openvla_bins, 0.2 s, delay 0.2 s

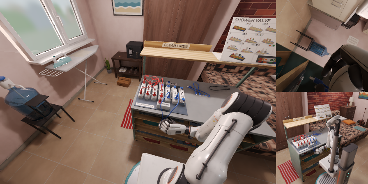R 221 254 831, -45 -43 78, -89 34 -32, 11, tips 25 43 154, 25 90 157, 9 62 105, -14 57 93, -30 56 85. Base. Head 14 43. Camera 1541, 0 -73 -69

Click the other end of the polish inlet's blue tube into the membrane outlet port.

126 127 131 128 128 128 20 128 128 128 128 128 128 128 128 128 128 128 128 128 128 128 128 128 128 128 128
